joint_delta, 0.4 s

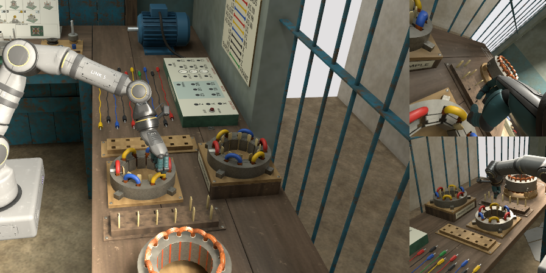R joints -53 34 -67 96 -4 54 69, 512 -82 905, 0 0 -100, 30 -96 0, 6, tips 14 26 90, 15 53 91, 5 37 62. Torso joints 429. Base. Camera 373 -1055 1637, 22 82 -53, 97 -21 7

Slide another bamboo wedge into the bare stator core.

R599431578523497354287499t500500501i500499500m500499500 B500500500
